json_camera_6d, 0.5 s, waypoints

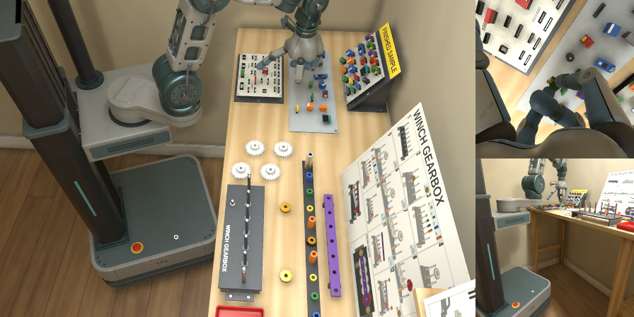R 187 -249 1237, 1 59 81, 97 18 -15, 80, tips 0 -123 138, 14 0 155, 0 -23 105, -13 0 154. Base. Camera 1725, -1 -59 -81
{"arm": {"position": [0.187, -0.249, 1.237], "rotation": [0.234, -0.786, 0.572, 0.972, 0.182, -0.148], "gripper": 0.080, "thumb": [0.000, -0.123, 0.138], "index": [0.014, 0.000, 0.155], "middle": [0.000, -0.023, 0.105], "ring": [-0.013, 0.000, 0.154]}, "base": [0.000, 0.000, 0.000]}

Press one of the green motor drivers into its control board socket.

{"arm": {"position": [0.173, -0.249, 1.237], "rotation": [-0.139, -0.797, 0.588, 0.990, -0.115, 0.078], "gripper": 0.081, "thumb": [0.000, -0.126, 0.135], "index": [0.001, 0.000, 0.147], "middle": [0.000, -0.024, 0.105], "ring": [0.000, 0.000, 0.147]}, "base": [0.000, 0.000, 0.000]}
